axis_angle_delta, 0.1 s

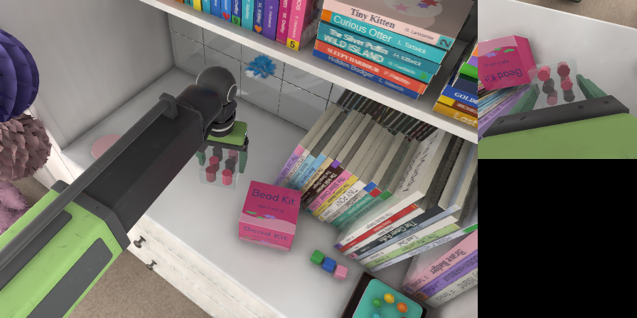R 766 77 145, 6 3 -100, -39 92 0, 89. Camera 371 -248 816, 50 35 -79, 58 -81 1

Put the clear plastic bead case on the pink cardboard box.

position: -0.3 -7.7 0.0; rotation: -0.17 0.07 -0.98 1.4; gripper: 7.6
